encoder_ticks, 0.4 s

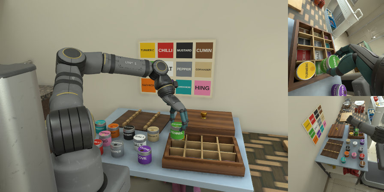R joints -39 61 -81 100 24 71 86, 398 -205 118, -1 0 -100, -66 -75 0, 43, tips 13 11 105, 18 66 105, 3 67 105. Torso joints 517. Base. Camera -365 -323 478, 91 29 -30, 29 -95 -3
1607,2746,1128,3185,2326,2860,3026,43,13,11,105,18,66,105,3,67,105,517,0,0,2048

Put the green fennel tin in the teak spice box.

1614,2777,1172,3207,2355,2805,3042,28,14,24,103,18,57,104,3,61,104,517,0,0,2048
